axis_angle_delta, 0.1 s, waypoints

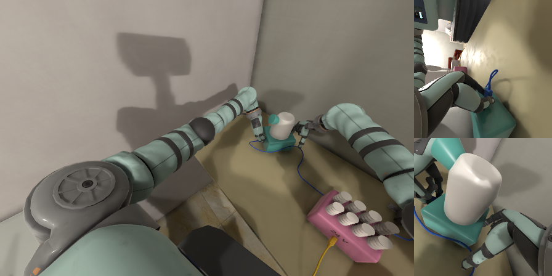R 657 -12 866, -23 10 -97, 86 49 -15, 54, tips 13 -9 104, 14 77 106, 6 37 62. L 607 112 843, 30 -40 -87, 85 53 5, 2, tips 20 -31 103, 13 -53 105, 6 -38 53. Base. Head 35 42. Camera 137 47 1349, 50 43 -75, 57 -82 -8

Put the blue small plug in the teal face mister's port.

right position: 0.6 0.8 0.0; rotation: 0.21 0.01 0.98 1.1; gripper: 5.2; thumb: 0.0 0.0 0.0; index: 0.2 -0.1 0.0; middle: 0.0 0.0 -0.1
left position: 0.0 -0.1 -0.2; rotation: -0.32 0.45 0.83 0.2; gripper: 0.0; thumb: 0.1 -3.0 -1.6; index: 0.6 3.2 -1.7; middle: 0.0 0.1 0.1
base: 0.0 0.0 0.0
head: -0.1 0.1
